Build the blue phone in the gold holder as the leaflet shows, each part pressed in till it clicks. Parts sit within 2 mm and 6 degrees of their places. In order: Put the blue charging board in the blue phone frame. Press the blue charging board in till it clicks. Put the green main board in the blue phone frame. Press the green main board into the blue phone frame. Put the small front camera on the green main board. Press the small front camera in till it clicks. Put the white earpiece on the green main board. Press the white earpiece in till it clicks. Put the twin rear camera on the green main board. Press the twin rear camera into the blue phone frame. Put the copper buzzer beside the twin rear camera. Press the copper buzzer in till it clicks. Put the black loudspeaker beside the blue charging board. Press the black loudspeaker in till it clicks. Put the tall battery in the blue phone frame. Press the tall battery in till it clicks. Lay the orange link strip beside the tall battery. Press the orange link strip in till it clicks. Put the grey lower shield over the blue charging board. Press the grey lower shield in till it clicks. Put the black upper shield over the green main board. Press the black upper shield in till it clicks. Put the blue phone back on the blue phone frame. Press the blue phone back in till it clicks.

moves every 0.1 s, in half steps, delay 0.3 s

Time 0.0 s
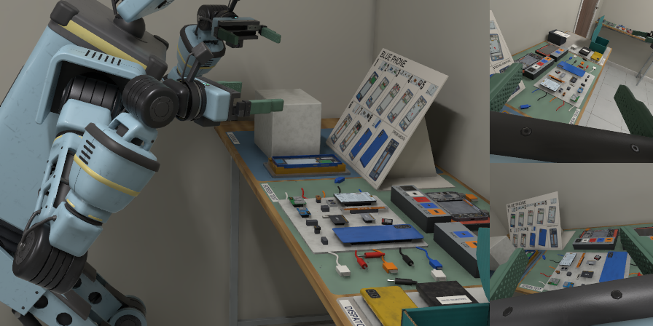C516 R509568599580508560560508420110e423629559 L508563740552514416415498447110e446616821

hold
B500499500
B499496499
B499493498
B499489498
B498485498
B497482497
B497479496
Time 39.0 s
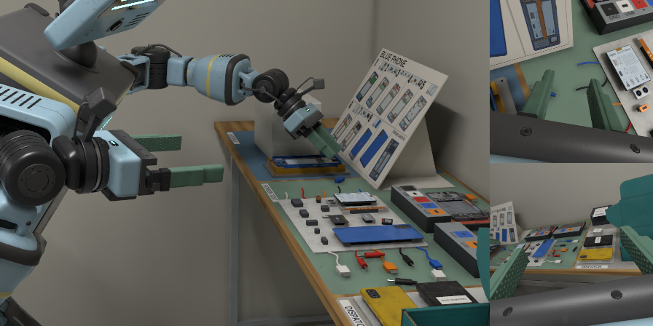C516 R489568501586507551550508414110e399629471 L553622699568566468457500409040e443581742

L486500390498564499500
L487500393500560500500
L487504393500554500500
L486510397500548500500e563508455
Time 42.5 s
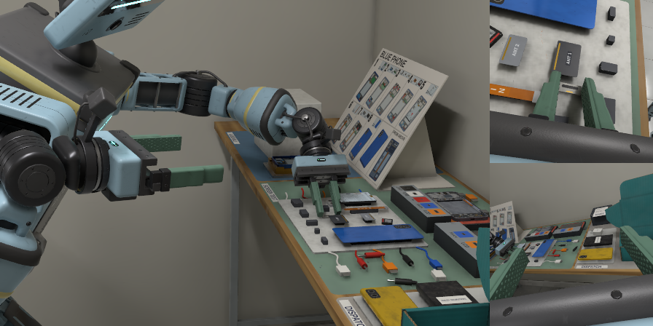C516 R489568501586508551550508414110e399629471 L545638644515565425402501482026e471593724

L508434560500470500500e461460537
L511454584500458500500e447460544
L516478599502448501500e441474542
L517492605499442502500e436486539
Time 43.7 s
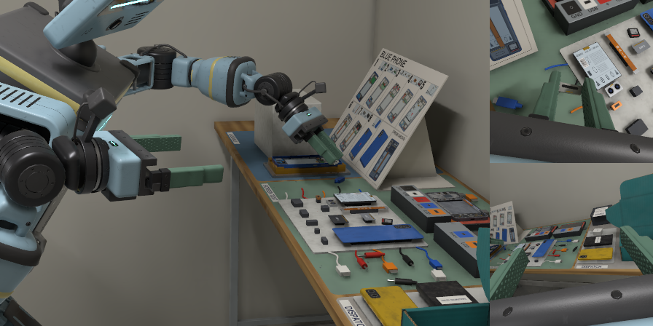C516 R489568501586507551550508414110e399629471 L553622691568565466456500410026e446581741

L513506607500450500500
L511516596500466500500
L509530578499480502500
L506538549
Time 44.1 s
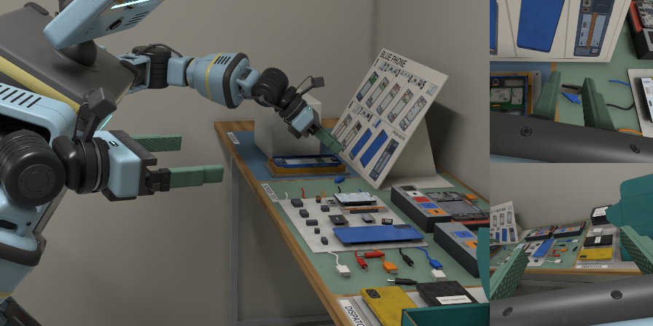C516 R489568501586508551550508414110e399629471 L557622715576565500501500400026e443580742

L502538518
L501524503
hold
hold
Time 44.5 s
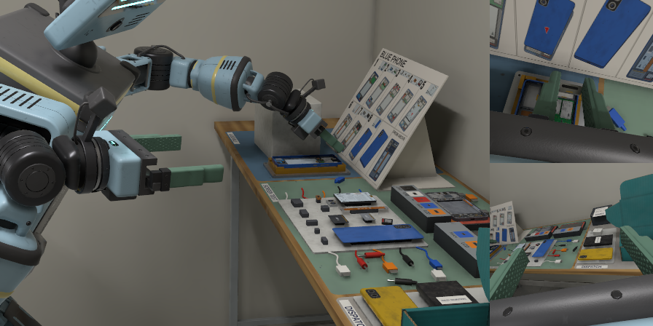C516 R489568501586508551550508414110e399629471 L559628732574566513519499402026e444581742

hold
hold
L501502498503500499500
L501506498
L499508497
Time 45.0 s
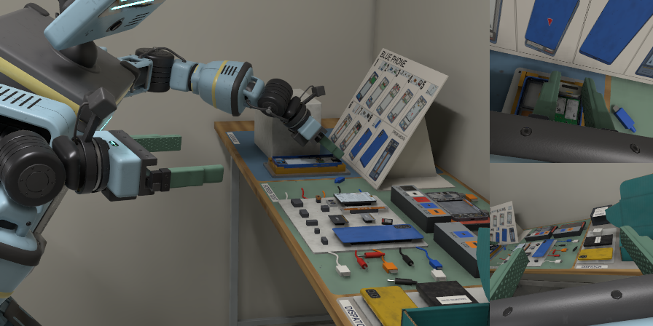C516 R489568501586508551550508414110e399629471 L559631733574566514519499402026e444582741

L501506498
L500504500
L500502500500500500510
L500502500500500500506
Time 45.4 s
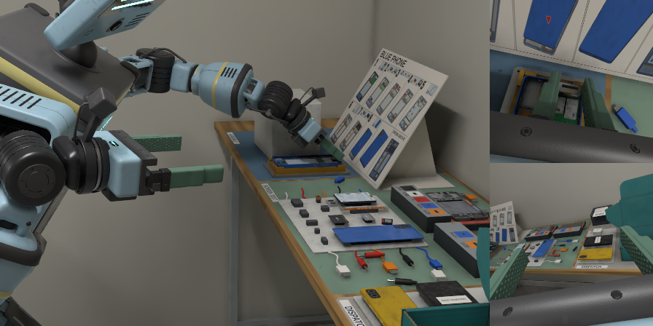C516 R489568501586508551550508414110e399629471 L559632732574565514519501402026e444583741

hold
hold
hold
L500496500
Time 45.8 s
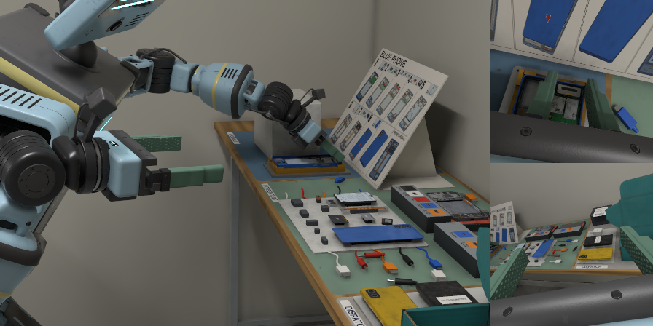C516 R489568501586508551550508414110e399629471 L560633732574565514519501402032e445583741

L500494500
L500492500
L500494500
hold
hold
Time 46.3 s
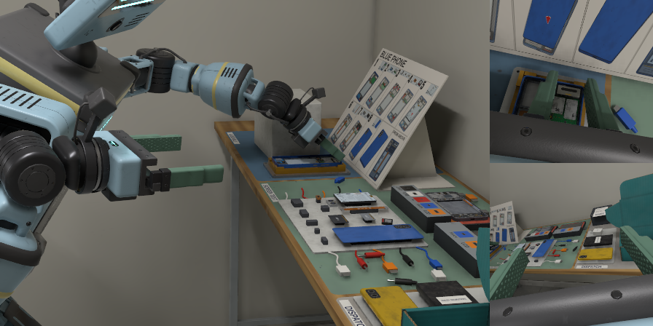C516 R489568501586508551550508414110e399629471 L560632732574566514519501402032e445583741

hold
L500502500500500500468
hold
L498502499
L498504499
hold
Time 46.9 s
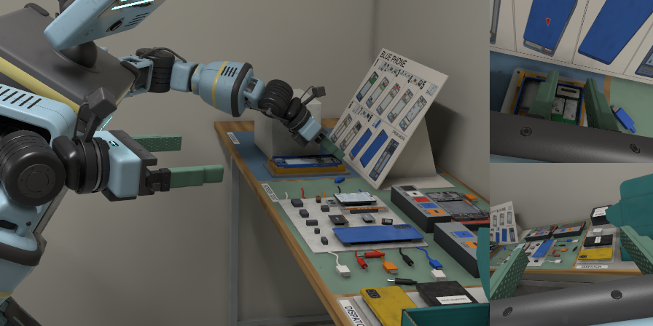C516 R489568501586508551550508414110e399629471 L560631732574565514519501402025e445582741

L499504502
L500508500
L500512500
L500514500
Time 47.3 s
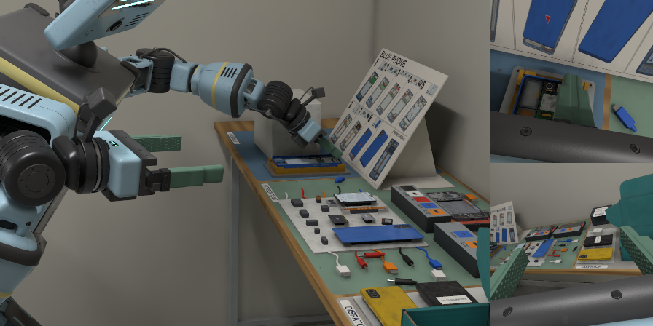C516 R489568501586508551550508414110e399629471 L559632732574565514519501402000e444583741

L497514501
L496518502499500502500
L498522503
L498526503
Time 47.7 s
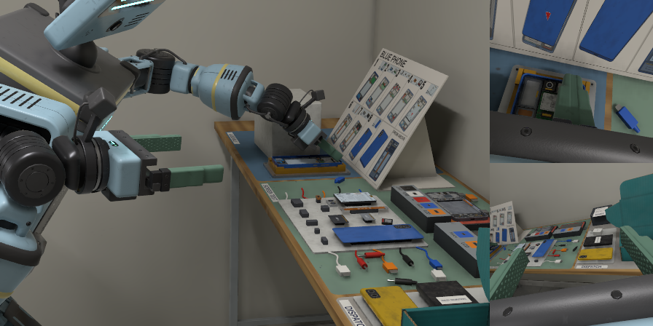C516 R489568501586507551550508414110e399629471 L560633732575565514519500402000e445583741

L498528503
hold
hold
hold
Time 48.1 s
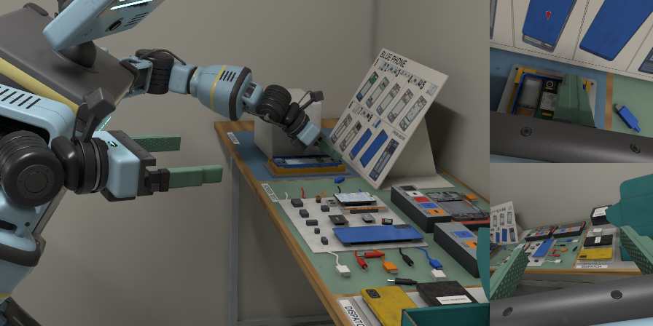C516 R489568501586507551550508414110e399629471 L559634732576564514518500402000e444583741

L497514501
L500500500
L502490501
L501480498
L498462489
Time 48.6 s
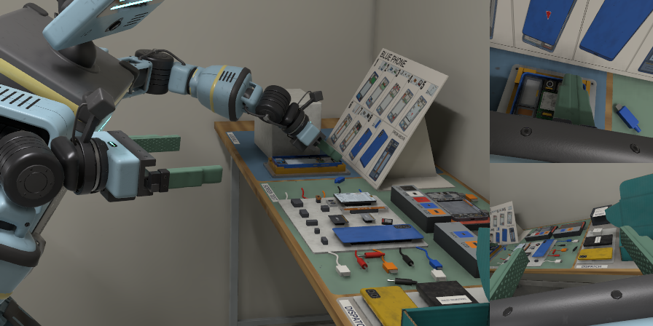C516 R489568501586507551550508414110e399629471 L559634732576564514518500402000e444583741

L497448476
L494456448e503484499
L492470418500500500540e512486496
L490486400498500499540
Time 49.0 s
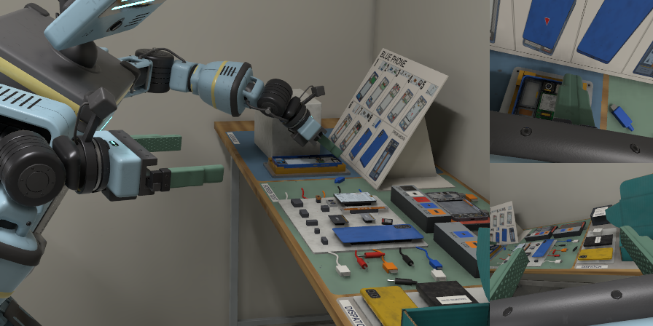C516 R489568501586508551550508414110e399629471 L559629731574565514518500402000e444582742

L489496397498500499540
L488500399500500500532
L488500399500500500500
L487502396e546500478
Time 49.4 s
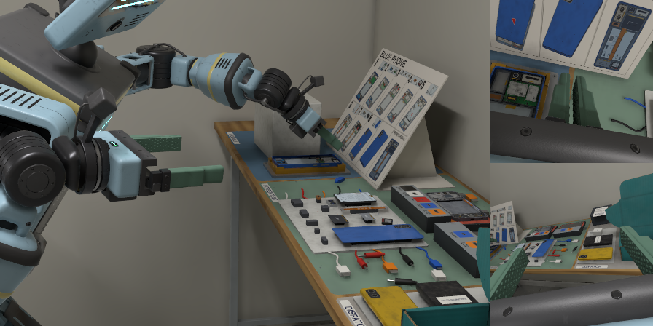C516 R489568501586508551550508414110e399629471 L557622715575565514518500402013e446580741

L487502396498500499500e553500470
L488504399e555500467
L487512403e560504460
L490526417
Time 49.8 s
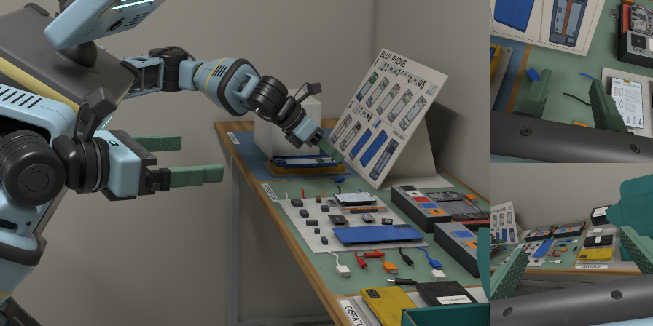C516 R489568501586507551550508414110e399629471 L554622693575565514519499402045e455581736

L494540433
L495544463
L498540489501500498500
L500524500
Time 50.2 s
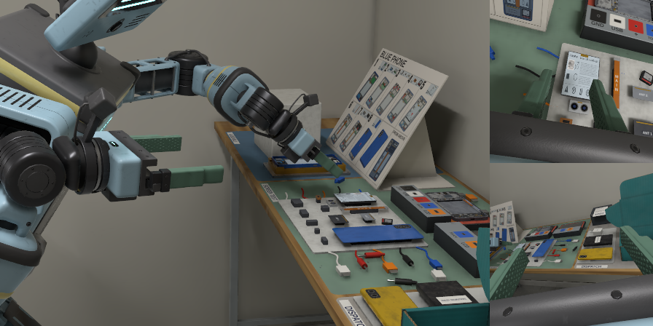C516 R489568501586508551550508414110e399629470 L551625672575565514519499402045e467582729

hold
hold
hold
L500508500499500502500
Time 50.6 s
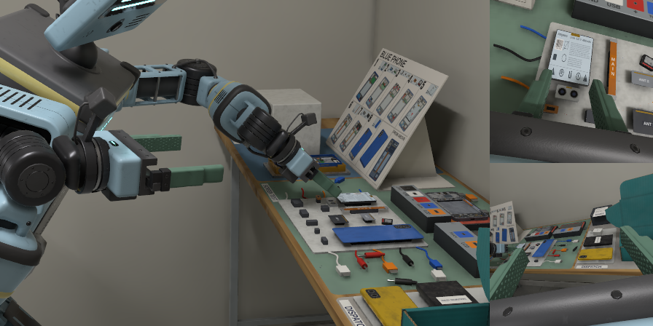C516 R489568501586508551550508414110e399629471 L550633667575564514519499402045e470586725

L500516500501500503500
L501520498
L499518497
L498512499
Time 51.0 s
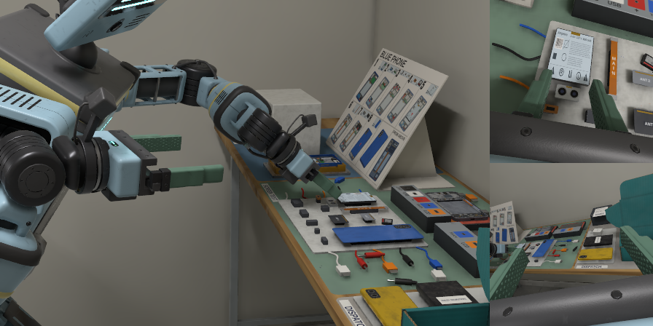C516 R489568501586508551550508414110e399629471 L550634667575565514519499402045e471587725

L500508500
hold
hold
L500500500500500500495
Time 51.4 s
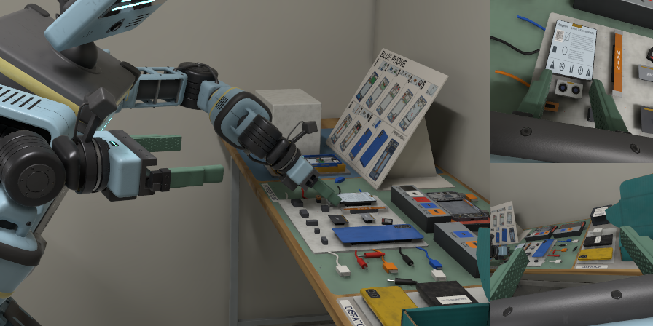C516 R489568501586508551550508414110e399629471 L550637667575565514519499402045e471588725

hold
L500500500500500500495
hold
L500500500500500500495
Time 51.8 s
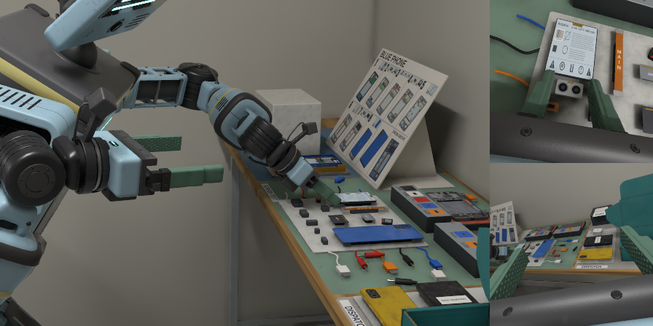C516 R489568501586508551550508414110e399629471 L550638667575565514519500402040e471589725

hold
L500500500500500500495
hold
L500500500500500500495
